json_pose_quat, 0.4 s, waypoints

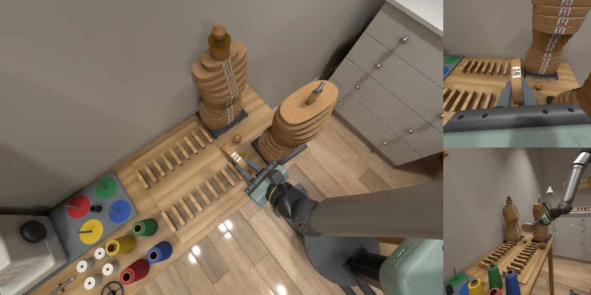R 593 316 182, 88 7 -47, 13 -99 10, 19. Base. Camera 505 450 756, 28 -19 -94, -61 -79 -2
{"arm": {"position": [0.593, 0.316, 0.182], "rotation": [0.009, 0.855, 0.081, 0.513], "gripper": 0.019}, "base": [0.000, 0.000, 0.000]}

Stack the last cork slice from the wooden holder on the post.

{"arm": {"position": [0.604, 0.275, 0.286], "rotation": [0.051, 0.731, 0.259, 0.629], "gripper": 0.000}}
